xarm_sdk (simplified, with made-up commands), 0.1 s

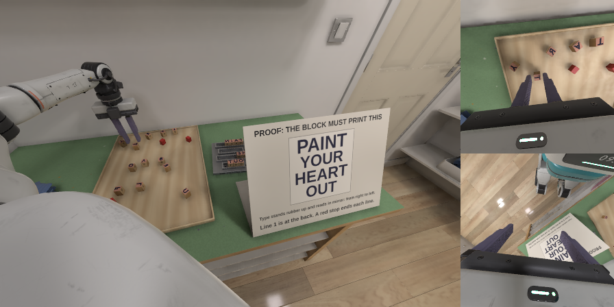R 343 -146 377, 0 0 -100, 0 100 0, 128. L 352 686 57, 1 0 -100, 77 -64 0, 31. Base. Head 34 43. Camera 139 46 464, 61 41 -68, 56 -83 0
right.set_servo_cartesian([342.7, -146.4, 377.4, 180.0, 0.0, -180.0])
right.set_gripper_position(850)
left.set_servo_cartesian([351.6, 686.1, 57.3, 179.8, -0.3, 50.4])
left.set_gripper_position(204)
base.move(0.0, 0.0, 0.0)
head.move(33.8, 42.5)

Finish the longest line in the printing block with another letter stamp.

left.set_servo_cartesian([351.6, 686.1, 49.8, 179.8, -0.3, 50.4])
head.move(33.7, 42.5)
